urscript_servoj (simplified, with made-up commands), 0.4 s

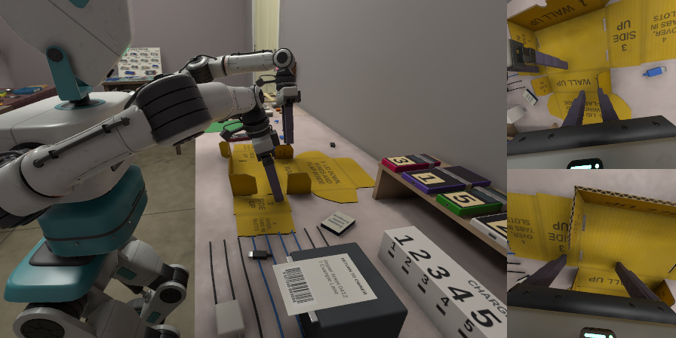R joints 115 7 -109 82 -78 74 -107, 527 7 18, 28 0 -96, 2 100 0, 120. L joints 114 25 -111 52 129 -87 23, 601 175 89, 3 -31 -95, 2 95 -31, 30. Torso joints 247. Camera 405 -637 405, 8 89 -46, 100 -10 -1
right: servoj([2.0142, 0.1241, -1.9005, 1.4357, -1.3584, 1.2964, -1.8719])
right: rq_move(16)
left: servoj([1.9911, 0.4415, -1.9357, 0.8994, 2.2498, -1.5197, 0.4064])
left: rq_move(195)
set_torso([0.247])

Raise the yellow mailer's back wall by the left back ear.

right: servoj([1.9775, 0.1159, -1.9244, 1.4311, -1.3718, 1.2689, -1.8696])
right: rq_move(15)
left: servoj([2.0966, 0.4069, -2.0215, 0.9940, 2.1140, -1.5897, 0.4848])
set_torso([0.246])
